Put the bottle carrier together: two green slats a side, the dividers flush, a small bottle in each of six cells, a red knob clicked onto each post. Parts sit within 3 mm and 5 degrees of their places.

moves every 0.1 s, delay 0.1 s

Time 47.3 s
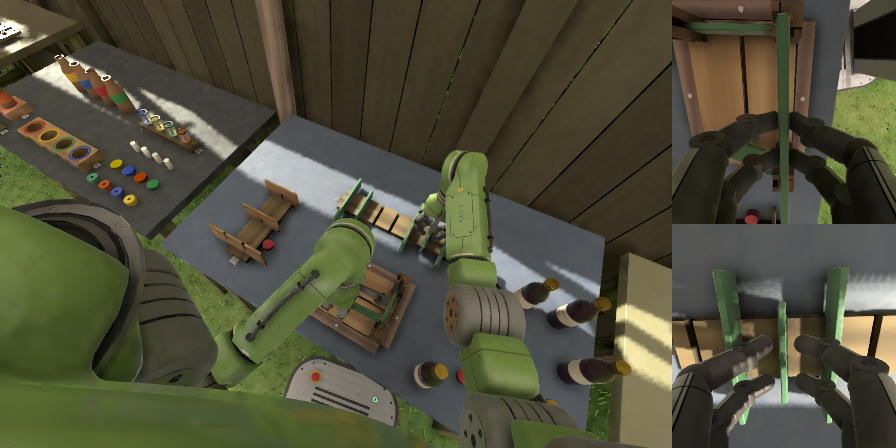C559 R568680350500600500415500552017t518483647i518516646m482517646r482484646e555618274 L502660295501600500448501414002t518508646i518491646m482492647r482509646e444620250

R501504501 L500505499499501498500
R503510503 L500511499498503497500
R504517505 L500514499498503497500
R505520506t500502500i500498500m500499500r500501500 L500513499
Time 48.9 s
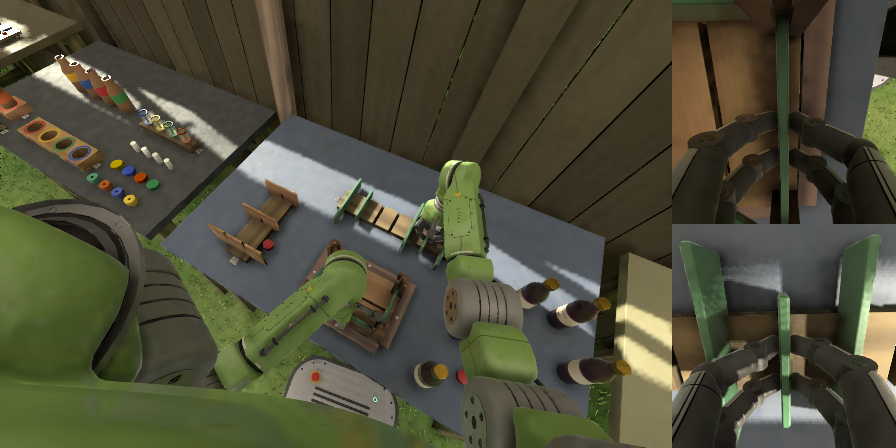C559 R570690353500600500415500552002t518492646i518510646m482510646r482492646e557619277 L503687295501600500446500416006t519510647i518488646m482490647r482511647e441631248

Li500498500m500498500r500502500
Lt500505500i500495500m500495500r500505500
L500499499t500506500i500493500m500493500r500506500
L500492499i500495500m500495499r500504500
L500482499i500499500
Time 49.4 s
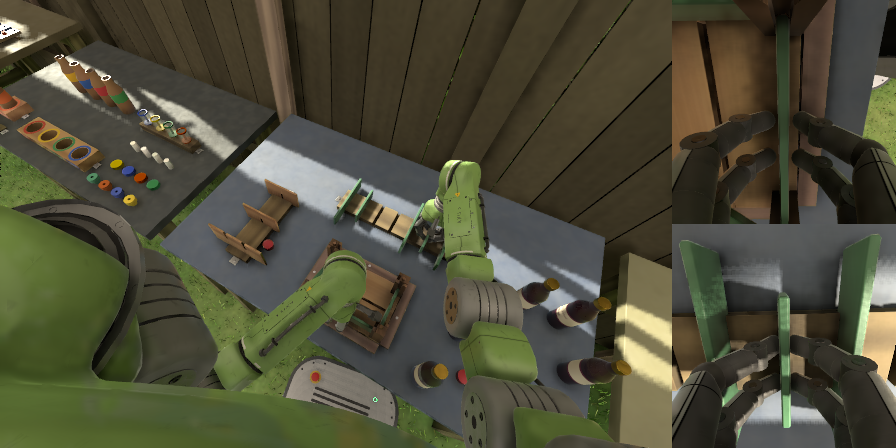C559 R570690353500600500415500552002t518492646i518509646m482509646r482492646e557619277 L503687295501600500446500416018t519516647i518482646m482484647r482517647e441631248

L500468501500499500500
L501456504500497501500
L507455513500492501500e518486513
R500498499 L512462524500487500500
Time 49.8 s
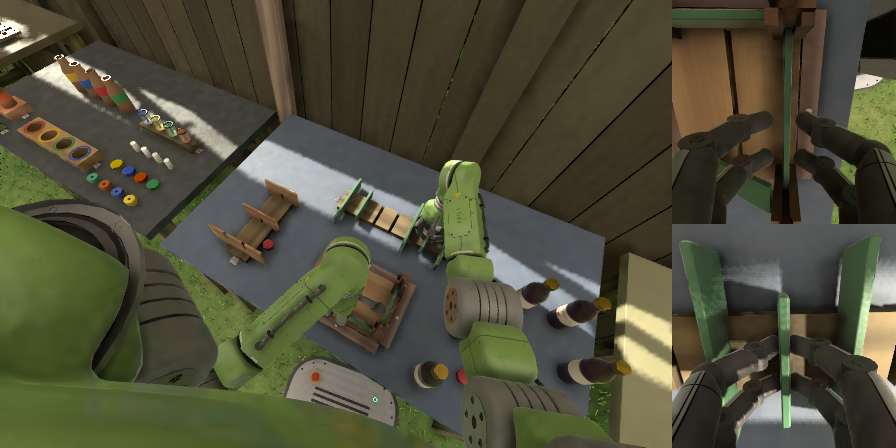C559 R570690353500600500415500552002t518492646i518509646m482509646r482492646e557619277 L504671298500600500450500413018t519517647i518483646m482483646r482517647e445626251

R500492499 L516479532500483500500
R500484499 L516494535500481501500
R499472497 L517503535500480500500
R498461494 L516505535501480500500
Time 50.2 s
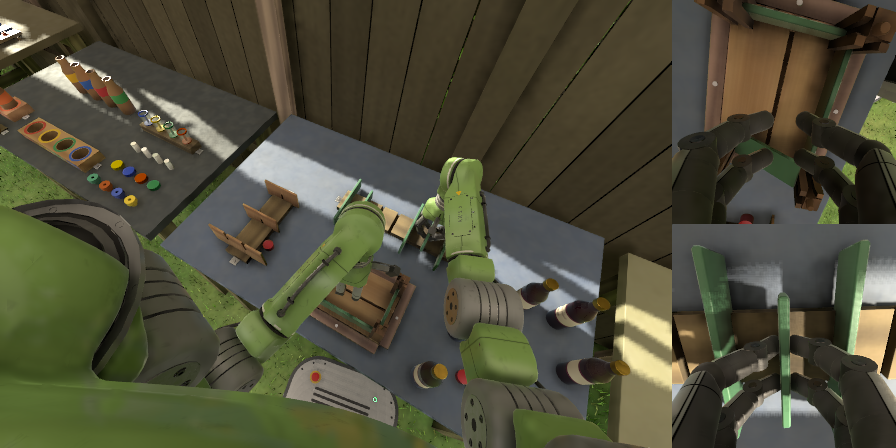C559 R570684352500600500415500552002t518492646i518509646m482509646r482492646e556619276 L510667311500600499474499403018t519517647i518483646m482483646r482517647e456624260

R495455484 L515506535501480500500
R491456471 L515506536501480500500e523503527
R487467457m500470482r500529483 L514507536501481499500
R484479449 L513507536501481499500
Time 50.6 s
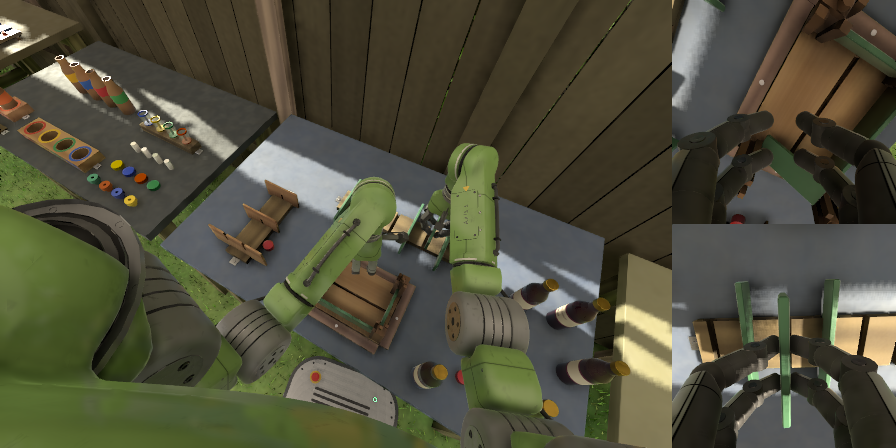C559 R567668342501600501415500552002t518492646i518509646m482509646r482492646e554618266 L517670326500600499502499400018t519517647i518483646m482483646r482517647e466624271

R479488446 L510507537501480500500
R475490447 L509506538501480500500
R471491449 L508507538501480500500
R467491451498499501500 L507507538502480499500
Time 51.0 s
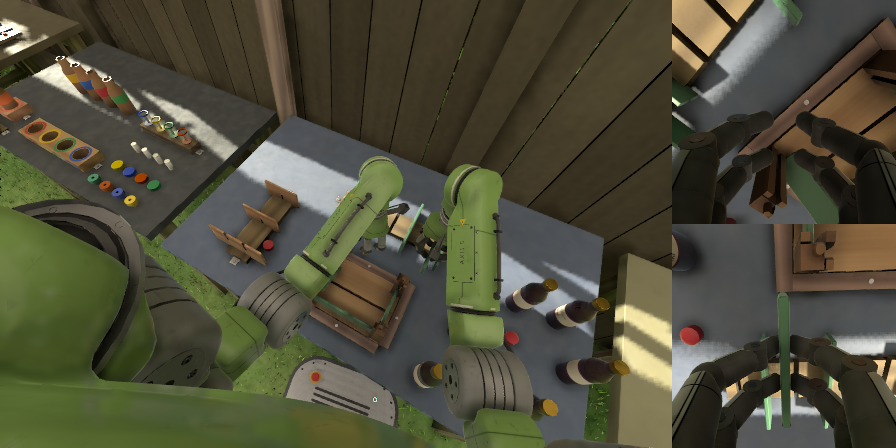C559 R557664322501600501415500552002t518492646i518509646m482509646r482492646e549620246 L521673342499600499530499404018t519517647i518483646m482483646r482517647e474622283

R464490454 L506507538502480499500
R461491456499500501500 L504507539501480500500
R459492459 L502507539501480500500
R460494462 L501507539501480500500
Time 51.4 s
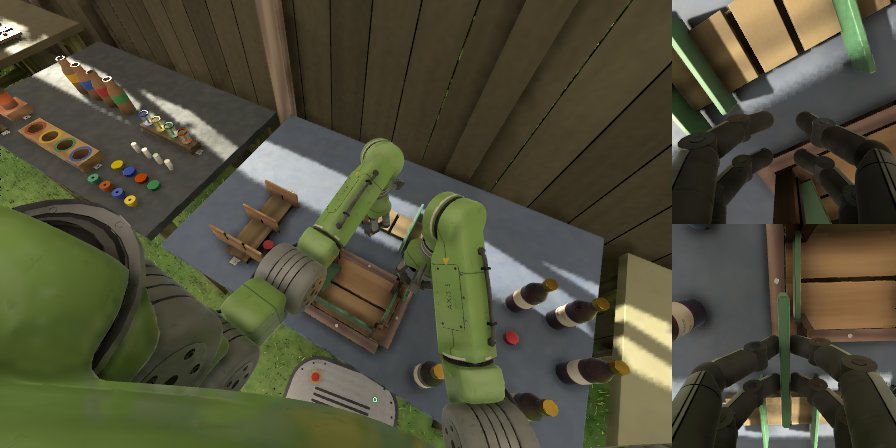C559 R541660304500600501414499552002t518492646i518509646m482509646r482492646e547620230 L523676358499600499556499417018t519517647i518483646m482483646r482517647e480617296

R470501473e501498486 L501507539502481499500e510492531
R483509484 L501507540502481499500
R493509493 L500508539501481500500
R497504497 L500506538501481500500
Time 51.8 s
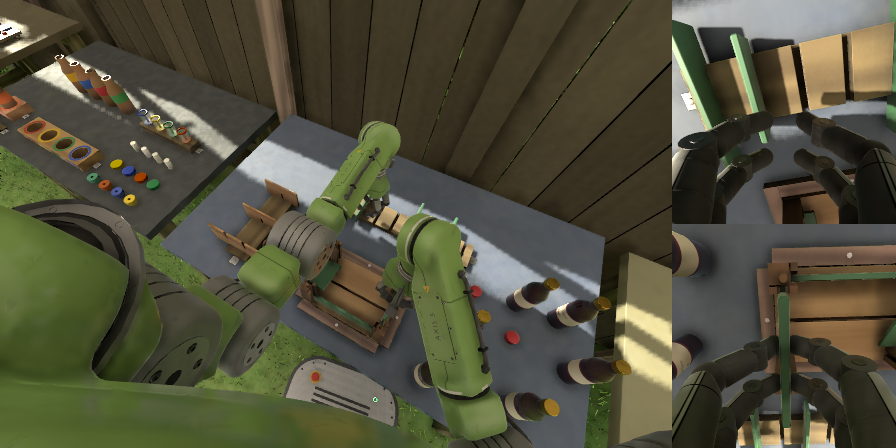C559 R533660297500600501414499552002t518492646i518509646m482509646r482492646e548621224 L524678375500600499576499435018t519517647i518483646m482483646r482517647e485611309

L500505529501485500500
L500503519502490499500
L500501509
L499500502501499500500
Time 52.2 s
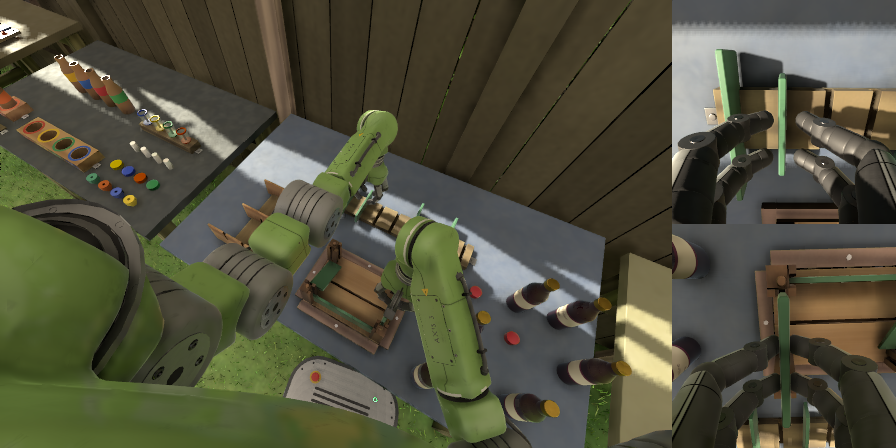C559 R532661296499600500414499552002t518492646i518509646m482509646r482492646e547621224 L524680383500600499585499448018t519517647i518483646m482483646r482517647e487605317

hold
Rt500523486i500466478r500528483
hold
hold
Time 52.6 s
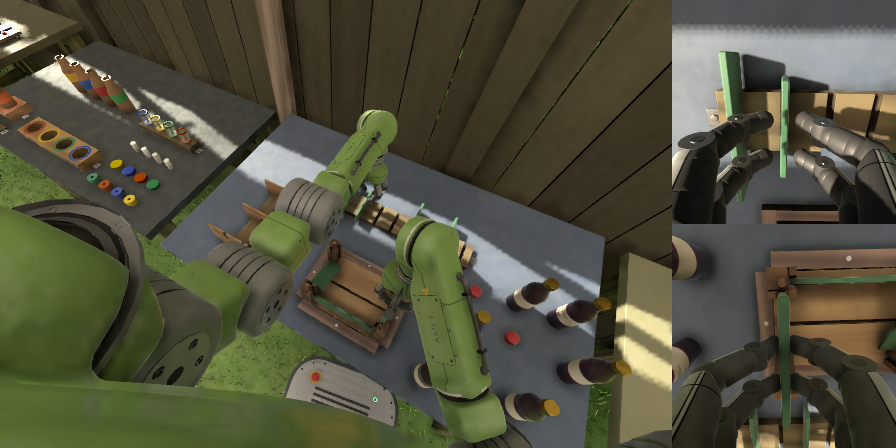C559 R532661297499600500414499552002t519492646i518510646m482509646r482492646e548621224 L524680384500600499585500448018t519517647i518483646m482483646r482517647e487605317

R501505500497500502500 L499505497
R502511501494499504500 L497512494
R501514501494499503500 L496518493
R500513500 L496520493t500497500i500502500m500502500r500497500
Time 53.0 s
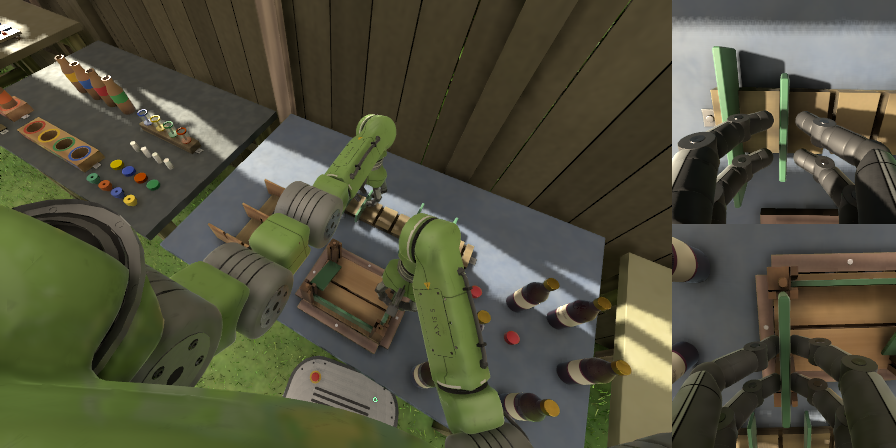C559 R533665297496600494414499551001t519492646i518510646m482509646r482492646e547621227 L523684382500600499585500448018t519517647i518483646m482483646r482517647e487607316

R501510501 L497518495t500495500i500504500m500504500r500494500
R501508501 L499513497t500495500
R500513499504500498500 L500505499t500495500i500504500m500504500r500494500
R499521496507500496500 Lt500495500i500504500m500504500r500494500
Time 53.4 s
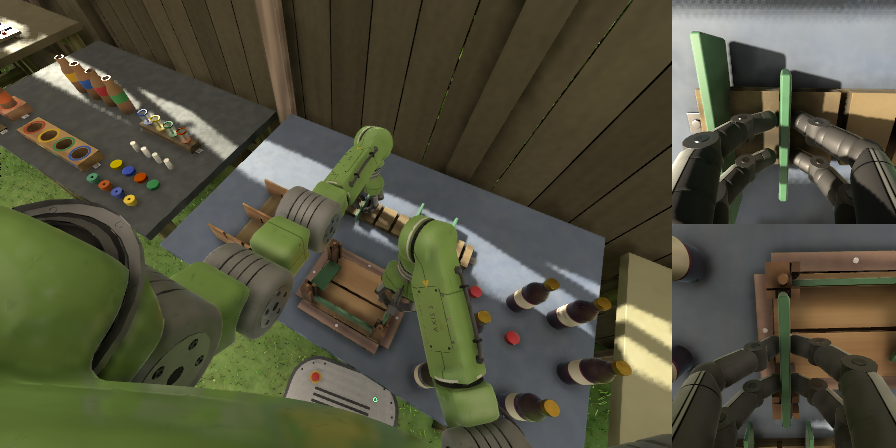C559 R533669297497600495414500551001t519492646i518510646m482510646r482492646e547624226 L523690381500600499585500448009t519512647i518487646m482487646r482511647e487609316

R498524496506500497500 L500500499t500495500i500504501m500504501r500494500
R499520498t500518491i500473485m500477488r500522489 Lt500499500i500499500m500505500r500499499
R500511499t500506497i500490496m500492497r500508497 Lt500492496i500512495m500512495r500487494
Rt500499500i500501500m500501500r500499500 Lt500484491i500525486m500524486r500476486
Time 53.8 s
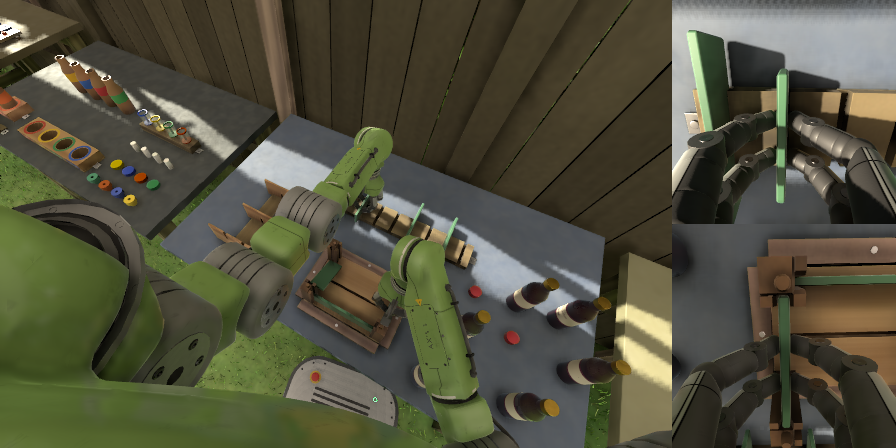C559 R533677297499600500414499551002t519492646i518510646m482510646r482491646e548629223 L523690381500600500585500448005t519509647i518488647m482489647r482509647e486609316

Rt500499500i500501500m500501500 Lt500477486i500533479m500532479r500466478
Rt500499500i500502500m500502500r500499500 Lt500478487i500532481m500531481r500467479
Rt500498500i500502500m500502500r500498500 Li500531482r500468480
R499499499t500494500i500505500m500505500r500495500 Lt500479488
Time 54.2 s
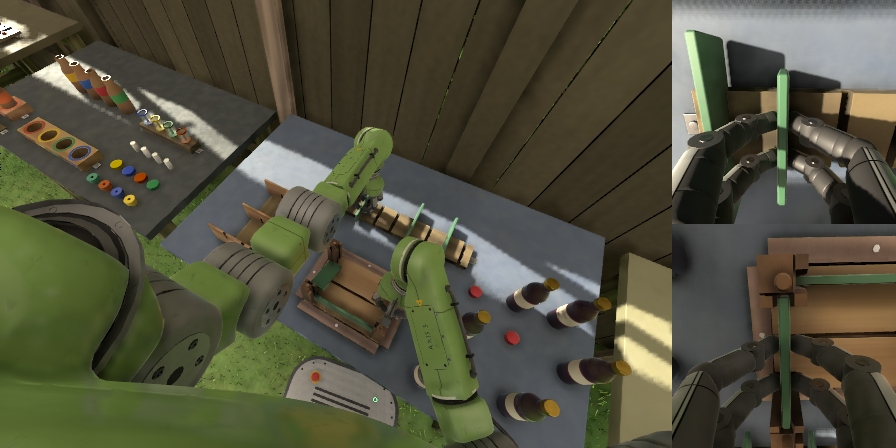C559 R533677297499600500414499551007t519489646i518513647m482513646r482489646e548629222 L523690381500600499585500448002t519507646i518490646m482490646r482508646e486609316

Rt500494500m500505500r500494500
Rm500503500
L499498499
hold
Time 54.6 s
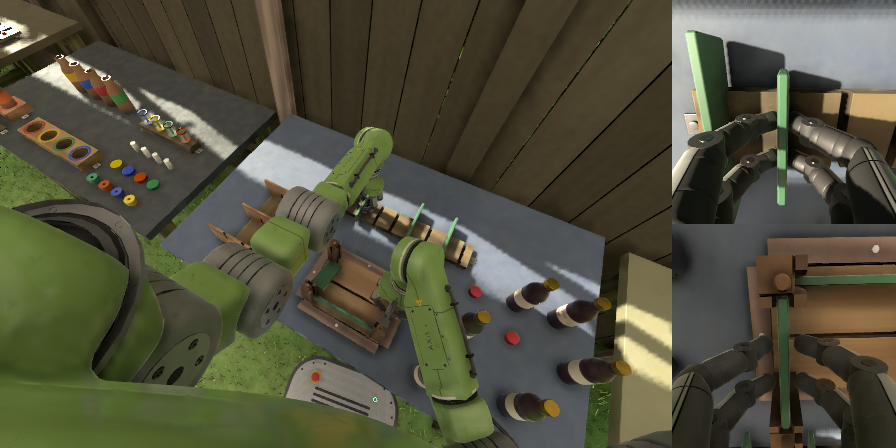C559 R533677297499600500414499551017t519484646i518517647m482517646r482484646e548629222 L523690381500600499585500448002t519507646i518490646m482490646r482508646e486609316

hold
hold
R500492499 L499491499
R500483501 L499482499
R503472508 L498469498
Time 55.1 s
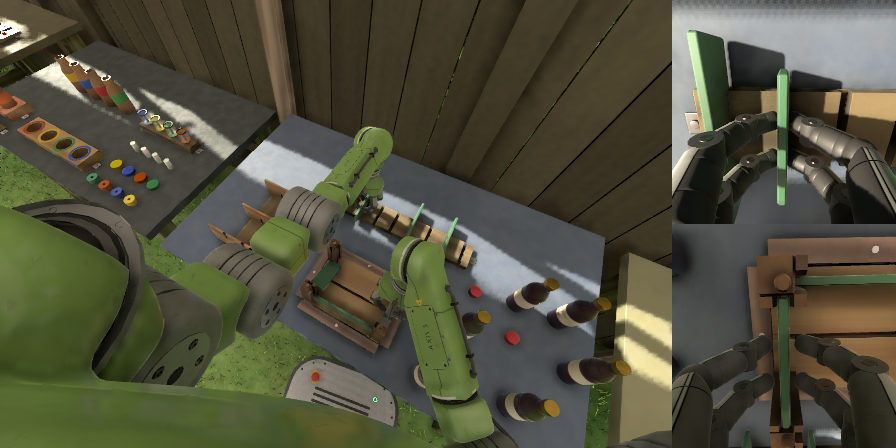C559 R533675297499600500414499551018t519483646i518517647m482517646r482483646e548628223 L523688381500600500585500448002t519507646i518490646m482490646r482508646e486609315

R506468518 L495460494
R511477534 L487455487e489502483
R515489546 L478458478500500500500
R517496553 L469469468
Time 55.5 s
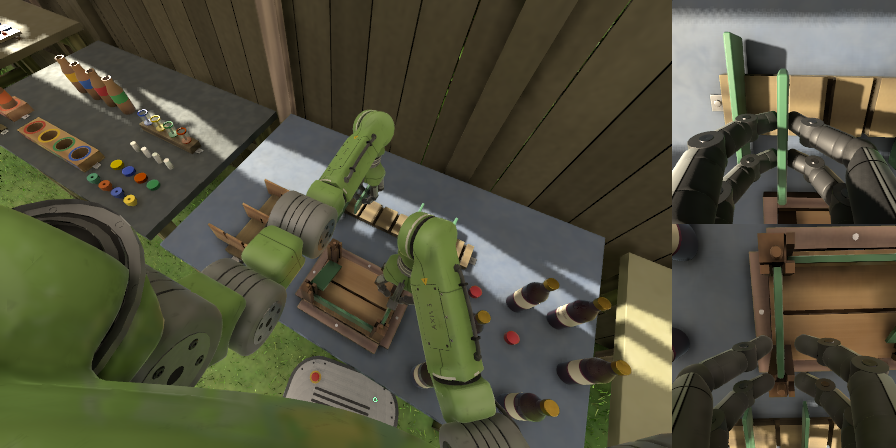C559 R537666307499600500414499551018t519483646i518517647m482517646r482483646e546623236 L519672378500600501585500448002t519507646i518490646m482490646r482508646e481610308

R518497553 L464481461
R518497553501501499500 L463488455
R518498553 L466489452499499501500
R518502552 L470490448
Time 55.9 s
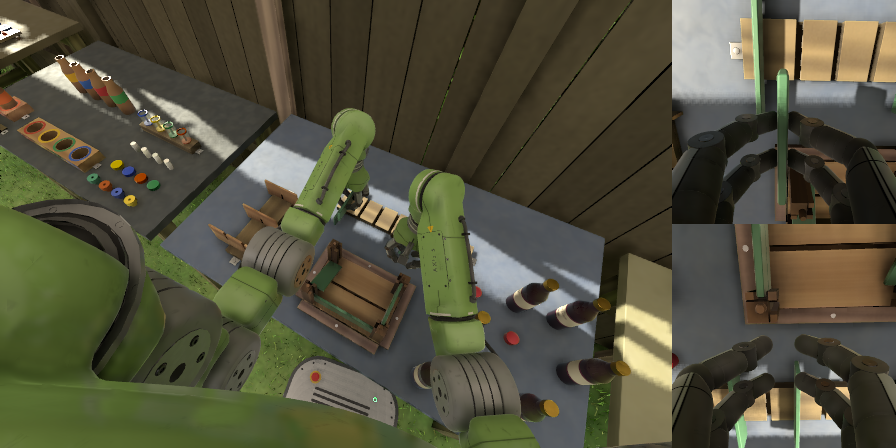C559 R545665329500600499414500552018t519483646i518517647m482517646r482483646e547620257 L505664362501600501585500448002t519507646i518490646m482490646r482508646e470615290

R518509550 L474490447
R515523541e505495536 L478491445e479502454
R510535530e503497516 L482491444e480502454
R505534515 L485492444e480503456
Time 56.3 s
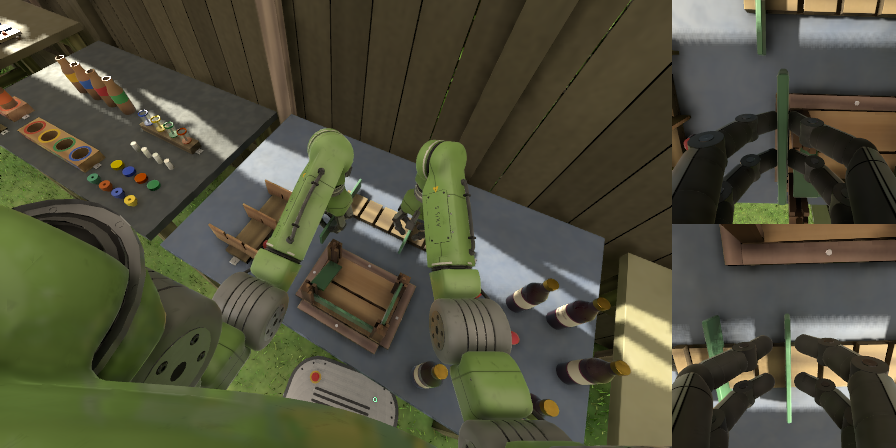C559 R552671347500600498414501552018t519483646i518517647m482517646r482483646e549617272 L495660341500600502586500449002t519507646i518490646m482490646r482508646e460616270

R501524505e501505503 L487494447e482503460
R500513500 L491502462
L496509479
L499510491
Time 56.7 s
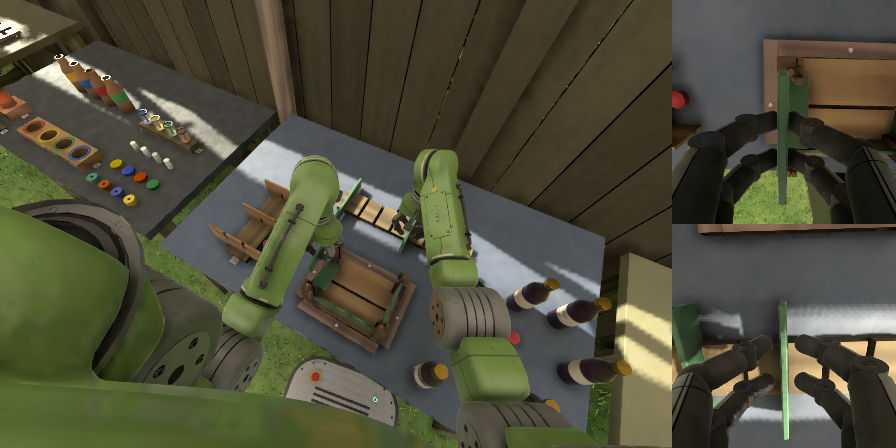C559 R553679351500600500414500552018t519483646i518517647m482517646r482483646e550618274 L490658324500600501586500449002t519507646i518490646m482490646r482508646e454617258

R500501500
hold
hold
hold
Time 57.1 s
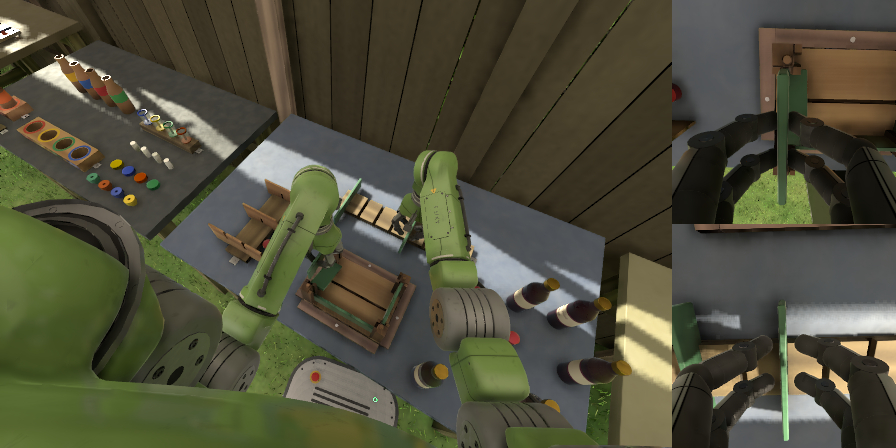C559 R552679350500600500414500552018t519483646i518517647m482517646r482483646e549618273 L490661323500600500586500449002t519507646i518490646m482490646r482508646e454617257

hold
R500499498 L500500498
hold
hold
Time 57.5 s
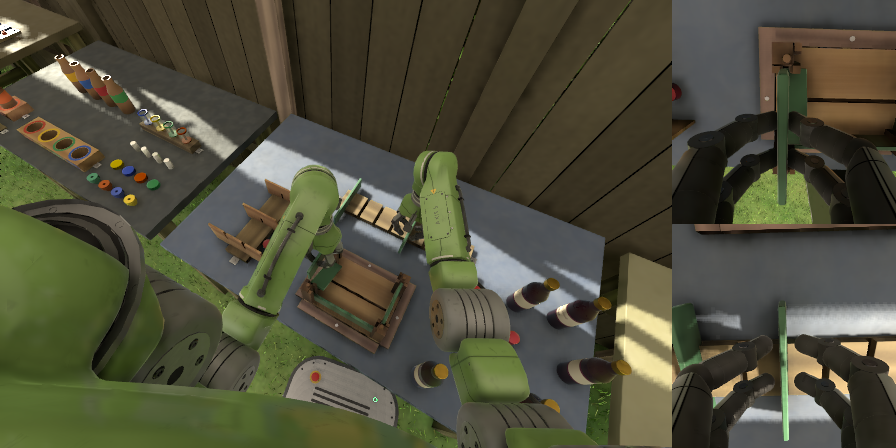C559 R552679350500600500414500552018t519483646i518517647m482517646r482483646e549618273 L490661323500600500586500449002t519507646i518490646m482490646r482508646e454618257

hold
R503502503 L501506497504500499500
R506506508 L501512496507501498500
R509511515 L501515496506501498500
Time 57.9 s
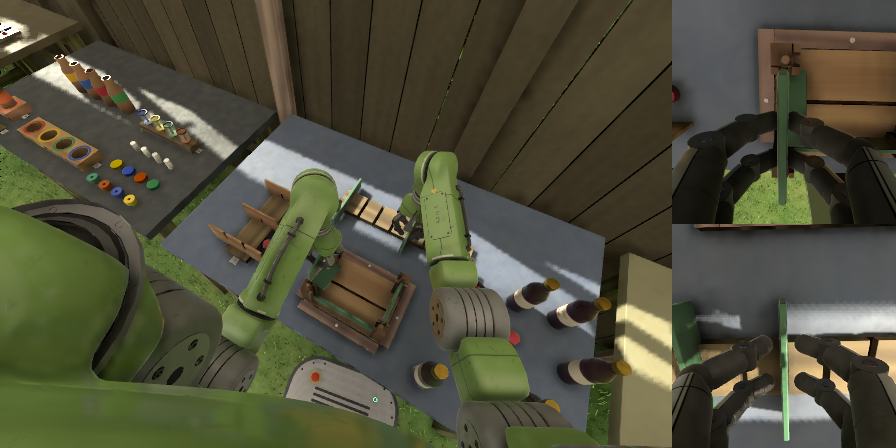C559 R554681352500600500414500552018t519483646i518517647m482517646r482483646e550618275 L490663322501600505586501448002t519507646i518490646m482490646r482508646e452620254

R512514520 L500513498m500531480r500469481
R511515518 L499510498501500499500
R508514513t500502500i500497500m500498500r500502500 L499508497500500500500
R505512506t500505500i500494500m500496500r500504500 L500513498497500502500
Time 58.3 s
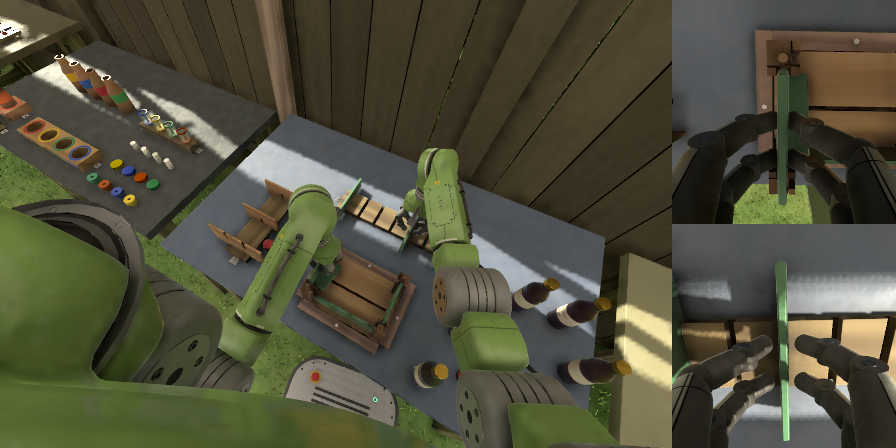C559 R558687359500600499414500552017t519484646i518517647m482516646r482484646e552615282 L490668321503600507585502448002t519507646i518490646m482490646r482508646e451623252

R502509501m500496500 L501521500494500504500
R500506499t500505500i500494499m500495500r500504500 L501524501495500503500
Rt500505500i500494499m500495500r500504500 L501520500t500484492i500524487m500524487r500476487
Rt500505500i500495500r500504500 L500514498t500494497i500509496m500509497r500491497
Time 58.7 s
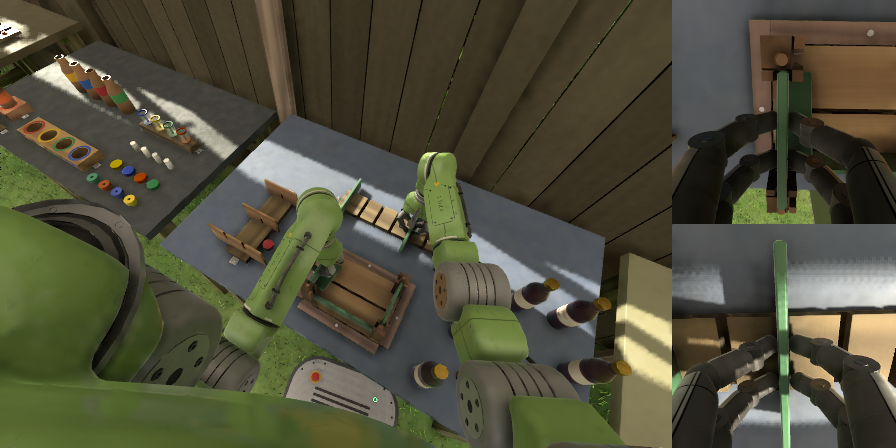C559 R558690360500600500414500552006t519489647i518511647m482511647r482488646e552615284 L490674323499600502585502448002t518507646i518490646m482490644r482508645e453624256

Rt500499500i500499500m500495500r500504500 Lt500501500i500499500m500500501r500501501
Rt500505498i500492497m500493498r500506498 L499511498499500500500t500502500m500499501r500502501
Rt500514493i500480489m500481490r500518491 Lt500502500i500499500m500499500r500502500
Rt500523488i500470482m500471483r500529483 Lt500502500i500499500m500499500r500502500
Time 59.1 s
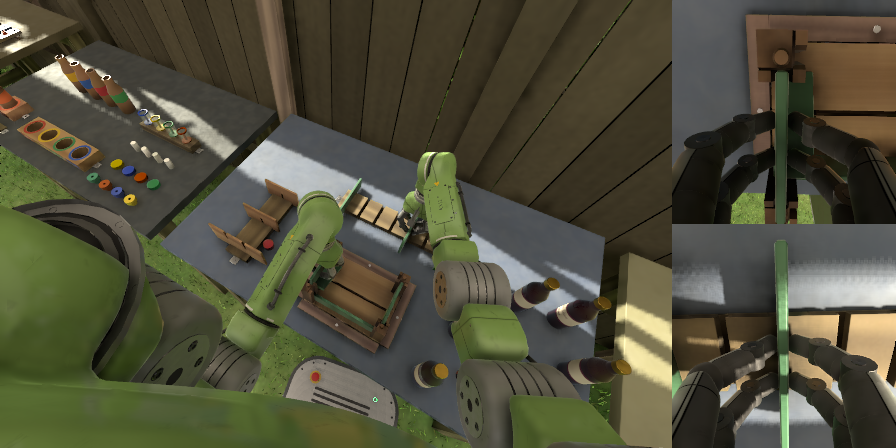C559 R558690360500600500414500552003t519490647i518509647m482509647r482490646e552615283 L490677322499600501585501448007t518510646i518487646m482488646r482510647e453625255

Rt500524486i500468479m500469480r500531480 Lt500506500i500495500m500495500r500506500
R500497498i500468480r500531481 L500498498t500507500i500494500m500495500r500507500
R500491498r500530482 L500492499i500496500r500505500e501500502
R500482499t500522487e500499499 L500483500i500499500m500499500e502496504
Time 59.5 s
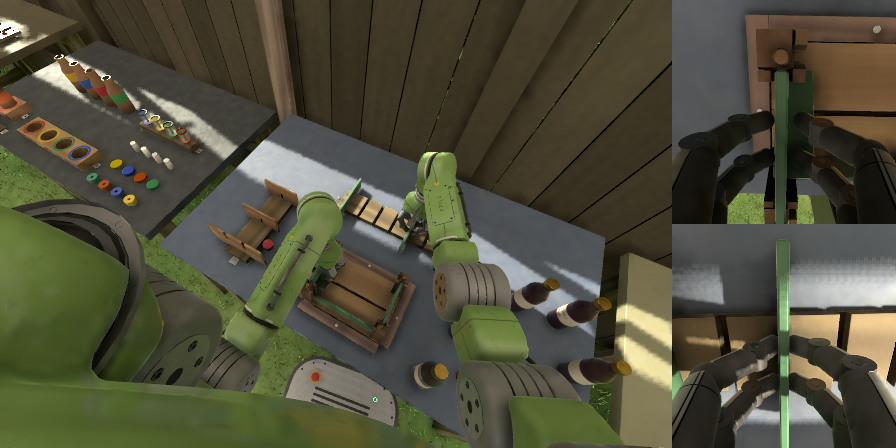C559 R558689360500600500414500552002t519491646i518509646m482508646r482491645e552615283 L490676322499600501585502448018t518516646i518482646m482483646r482516646e453625255

R499470498500499500500e499497499 L501470502e504490507
R498461497500497500500 L503461506
R494456493500492500500 L507464520
R489460487499487500500 L511478534t500500501m500500501
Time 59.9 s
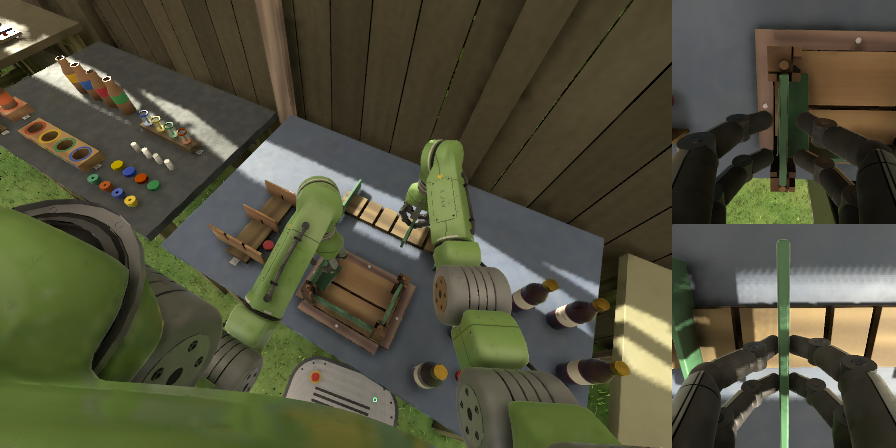C559 R557675359500600501412500547002t519491646i518509646m482508646r482491645e552615281 L492664326499600501585502448018t518517646i518483646m482483646r482517646e455621260

R485471485499483500500 L515494545
R483485484499481500500 L516507549500499500500
R483493483499480500500 L516513550i500500501
R483494483499480500500 L516514550
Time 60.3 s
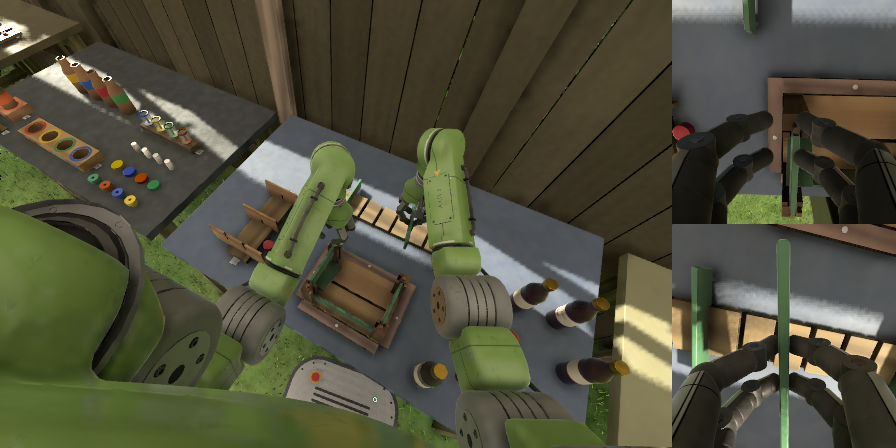C559 R551667352500600500403500523002t519491646i518509646m482508646r482491645e549614275 L498665345498600500586501448019t518517647i518483646m482483647r482517646e465619278

R483494482499480500500 L516514549501500499500
R483494482500480500500 L516514548
R483495482500480500500 L517514549
R484495483500480500500 L517515549
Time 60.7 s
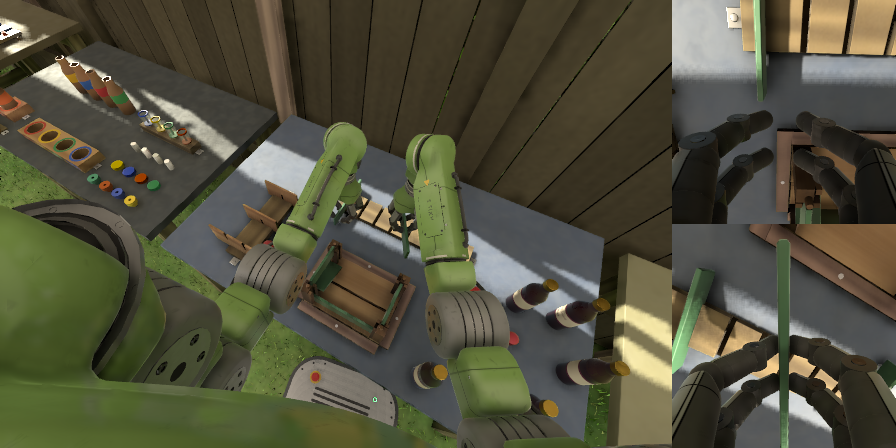C559 R544665346500600501400500495002t519491646i518509646m482508646r482491645e546615269 L505671365499600499586500448019t519517647i518483647m482483647r482517646e473617297

R484495483499480500500 L516515549
R484494483499480500500 L516515549502499499500
R484495484499481500500 L515513546
R484495484499482500500 L514512542
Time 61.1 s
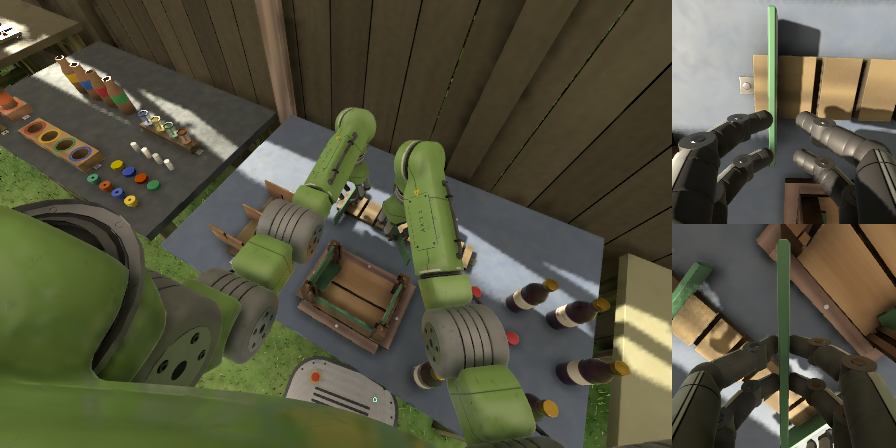C559 R537663339500600500406500467002t519491646i518509646m482508646r482491645e544614263 L512677385499600499586500449019t518517647i518483647m482483647r482517646e481608315

R484495483500482500500 L511509533
R484494483500481500500 L508506523
R484494482500480501500 L504503512e506482517
R484494482499480501500e497493490 Le502494507
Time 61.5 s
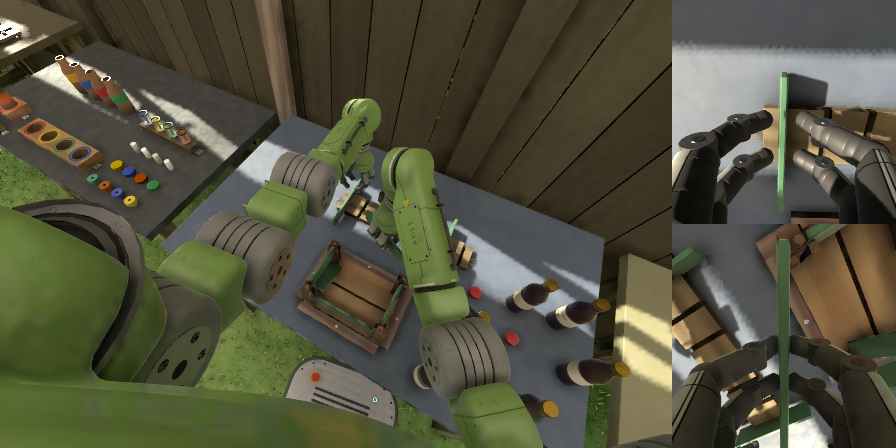C559 R530661333500600500418500443002t519491646i518509646m482508646r482491645e542614257 L516680396499600499586500449019t518517647i518483647m482483647r482517646e486596327

R484495482499480500500
R484494483500481500500
R484496483500481500500 L499501498500500500500
R485496485500482500500 L500500498
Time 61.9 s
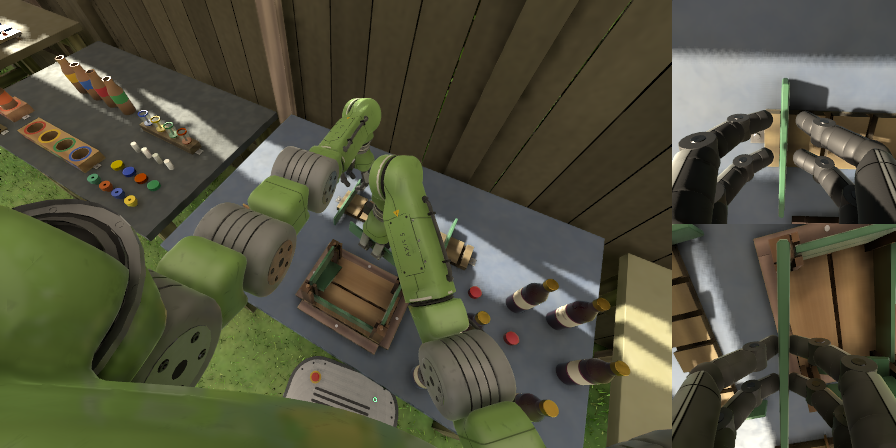C559 R523659326500600500437500422002t519492646i518509646m482508646r482491645e541612253 L516680396500600500586500449019t518517647i518483647m482483647r482517646e486596328

R489502489499486500500
R493510493499492500500
R497510496
hold
